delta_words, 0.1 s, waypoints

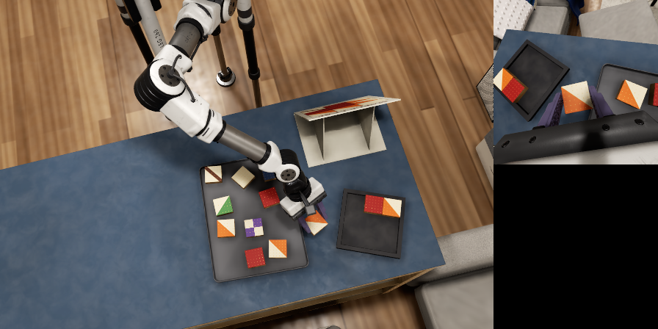R 89 1351 318, 34 83 -43, -79 1 -61, 49. Base. Camera 1433, -7 94 34, 100 7 0

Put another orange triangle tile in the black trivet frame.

R right 24 up 1 near 7 cw 10 close 11 B500500500
